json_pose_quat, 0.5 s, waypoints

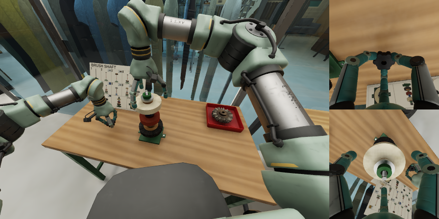R 487 19 285, 0 -1 -100, 16 99 -1, 133, tips 0 -75 146, 65 37 147, -65 37 147. L 550 250 65, 0 0 -100, 3 100 0, 33, tips 0 24 146, 22 -12 146, -21 -12 146. Base. Head -7 43. Camera 109 -8 553, 72 -9 -69, -12 -99 0
{"right": {"position": [0.487, 0.019, 0.285], "rotation": [0.001, 0.082, 0.997, -0.003], "gripper": 0.133, "thumb": [0.000, -0.075, 0.146], "index": [0.065, 0.037, 0.147], "middle": [-0.065, 0.037, 0.147]}, "left": {"position": [0.550, 0.250, 0.065], "rotation": [0.001, 0.017, 1.000, 0.000], "gripper": 0.033, "thumb": [0.000, 0.024, 0.146], "index": [0.022, -0.012, 0.146], "middle": [-0.021, -0.012, 0.146]}, "base": [0.000, 0.000, 0.000], "head": [-0.120, 0.751]}

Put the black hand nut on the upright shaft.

{"right": {"position": [0.433, -0.078, 0.316], "gripper": 0.135, "thumb": [0.000, -0.076, 0.147], "middle": [-0.066, 0.038, 0.146]}, "left": {"position": [0.542, 0.217, 0.197], "rotation": [-0.002, -0.152, 0.988, 0.000], "gripper": 0.019, "thumb": [0.000, 0.005, 0.137], "index": [-0.003, 0.000, 0.132], "middle": [0.004, 0.003, 0.130]}, "base": [0.000, 0.000, -0.001], "head": [-0.119, 0.748]}
